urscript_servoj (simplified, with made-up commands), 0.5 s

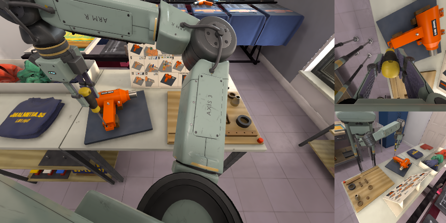R joints -2 116 -69 105 -60 102 14, 428 373 242, 1 0 -100, 98 19 1, 31. Torso joints 611. Base. Head 20 50. Camera 228 26 536, 60 22 -77, 34 -94 0
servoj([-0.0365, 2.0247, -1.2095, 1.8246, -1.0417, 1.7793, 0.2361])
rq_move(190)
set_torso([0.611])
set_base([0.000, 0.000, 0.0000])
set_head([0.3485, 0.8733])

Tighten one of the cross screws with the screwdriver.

servoj([-0.0287, 2.0337, -1.2294, 1.8192, -1.0343, 1.7721, 1.4033])
rq_move(209)
set_base([0.000, 0.000, -0.0001])
